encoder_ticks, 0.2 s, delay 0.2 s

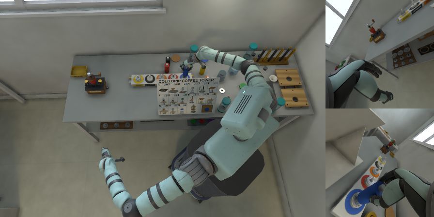R joints 44 51 -46 69 104 -55 -23, 559 -285 156, 2 1 -100, 69 72 3, 30, tips 13 19 104, 17 62 105, 2 61 105. L joints 14 80 -38 89 85 -31 12, 433 493 141, 0 0 -100, -99 13 0, 51, tips 13 -8 105, 18 -71 106, 4 -71 105. Torso joints 350. Base. Camera 28 403 1419, 30 -26 -92, -67 -75 -1
2547,2634,1527,2835,3229,1421,1789,30,13,19,104,17,62,105,2,61,105,2211,2958,1614,3057,3019,1691,2183,51,13,-8,105,18,-71,106,4,-71,105,350,0,0,2048

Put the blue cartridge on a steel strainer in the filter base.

2541,2614,1528,2806,3228,1429,1762,16,18,54,89,17,36,96,3,49,101,2215,2956,1613,3055,3019,1688,2184,51,13,-8,105,18,-72,106,4,-71,105,350,0,0,2048
